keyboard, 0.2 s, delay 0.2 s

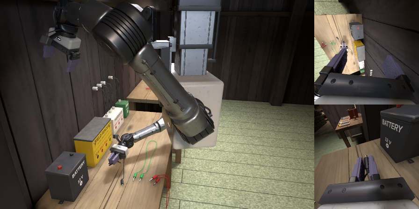R -251 767 1003, -39 18 -90, -92 -1 39, 15. L -346 152 765, -40 91 13, -84 -42 34, 94. Base. Camera 887, 0 39 92, 100 0 0

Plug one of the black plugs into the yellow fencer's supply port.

R> a5 f1 w19 e13 l1 x15
